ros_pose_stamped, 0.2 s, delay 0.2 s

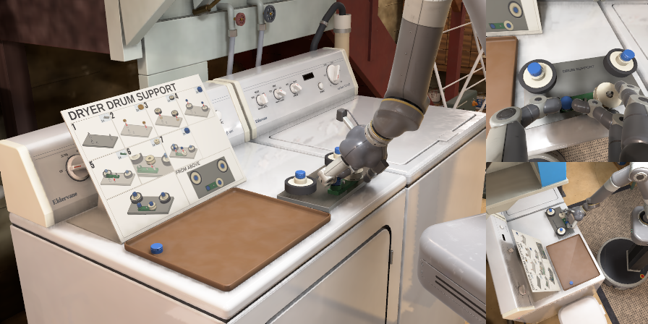R 636 23 51, 64 17 -75, 30 -95 4, 16, tips 0 -21 157, 30 94 176, 0 18 160, -30 95 176. Camera -501 694 579, 88 -34 -35, -37 -93 -3
pose: {position: {x: 0.6361, y: 0.0229, z: 0.0506}, orientation: {x: -0.924, y: -0.148, z: -0.352, w: 0.037}}
gripper: {position: 0.0162}
thumb: {thumb_x: 0.0000, thumb_y: -0.0214, thumb_z: 0.1574}
index: {index_x: 0.0303, index_y: 0.0942, index_z: 0.1761}
middle: {middle_x: 0.0000, middle_y: 0.0181, middle_z: 0.1596}
ring: {ring_x: -0.0303, ring_y: 0.0949, ring_z: 0.1756}

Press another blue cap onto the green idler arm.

pose: {position: {x: 0.6359, y: 0.0222, z: 0.0547}, orientation: {x: -0.925, y: -0.148, z: -0.348, w: 0.037}}
gripper: {position: 0.0009}
thumb: {thumb_x: 0.0000, thumb_y: -0.0137, thumb_z: 0.1541}
middle: {middle_x: 0.0000, middle_y: 0.0050, middle_z: 0.1539}
ring: {ring_x: -0.0303, ring_y: 0.0946, ring_z: 0.1758}
